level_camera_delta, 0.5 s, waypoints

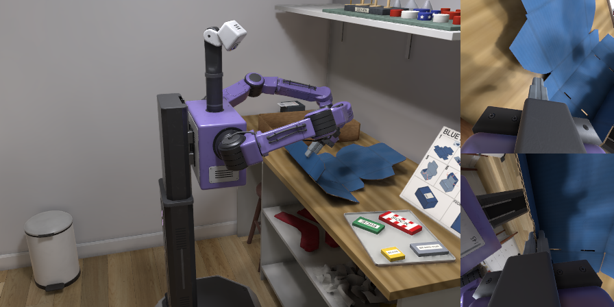R 312 668 1681, -59 80 -11, 78 60 16, 6. L 474 696 1949, 20 81 -55, -60 -34 -72, 0. Base. Camera 778, 0 37 93, 100 1 0

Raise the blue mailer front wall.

R501568496495500520494 L469507529491461519500 B500500500
